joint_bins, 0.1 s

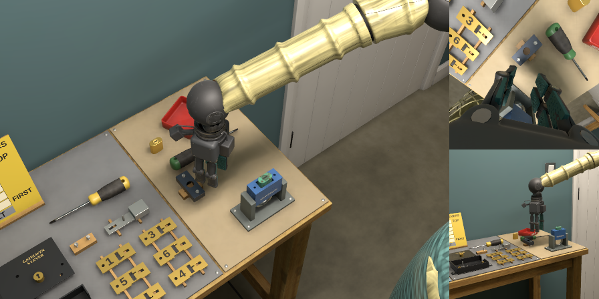R joints 113 -6 70 93 -66 -68 42, 587 314 108, 1 -1 -100, 74 -67 1, 40. Torso joints 611. Camera -180 530 1262, 57 -18 -80, -31 -95 0

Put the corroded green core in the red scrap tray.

129 136 133 139 126 124 102 91 128
